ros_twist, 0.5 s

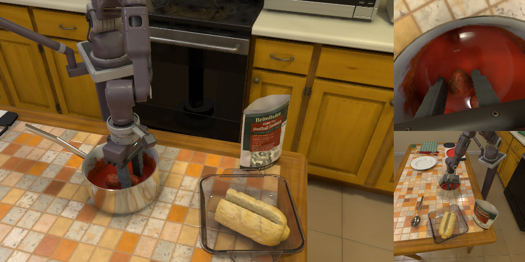R 512 -75 842, 0 0 -100, 60 -80 0, 38. Camera 1118 -198 1463, -71 35 -61, 44 90 0

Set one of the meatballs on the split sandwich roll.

twist: {linear: {x: 0.000, y: 0.000, z: 0.000}, angular: {x: 0.00, y: 0.00, z: 0.00}}
gripper: {position: 0.031}
